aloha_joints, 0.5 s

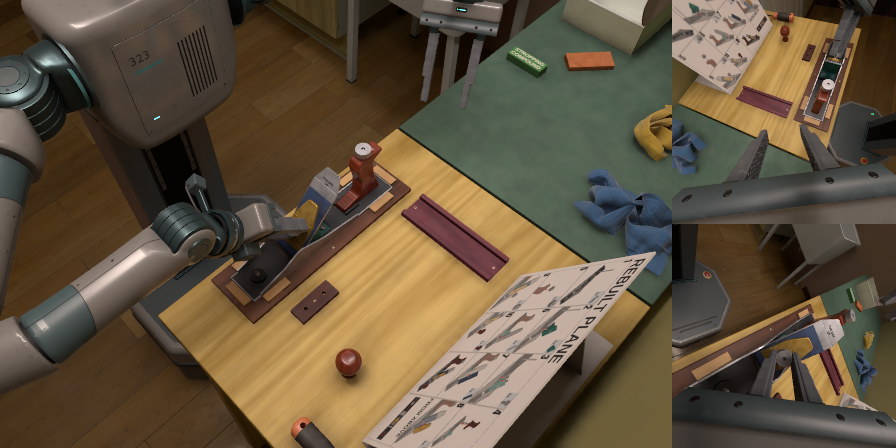R joints 80 47 -87 137 -98 47 -57, 423 -13 77, 1 71 -71, 55 59 59, 26. L joints 113 81 -96 128 -70 72 -13, 470 323 193, 25 -44 -86, -87 -50 0, 58. Torso joints 644. Base. Camera 906 -346 959, -41 37 -83, 70 72 -3
[1.980, 1.421, -1.674, 2.239, -1.222, 1.252, -0.220, 0.45, 1.397, 0.827, -1.527, 2.386, -1.713, 0.812, -1.002, 0.20, 0.644, 0.000, 0.000, 0.000]

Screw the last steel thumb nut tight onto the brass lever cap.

[1.980, 1.420, -1.674, 2.239, -1.222, 1.252, -0.219, 0.45, 1.326, 0.829, -1.447, 2.388, -1.707, 0.859, 0.191, 0.00, 0.644, 0.000, 0.000, 0.000]
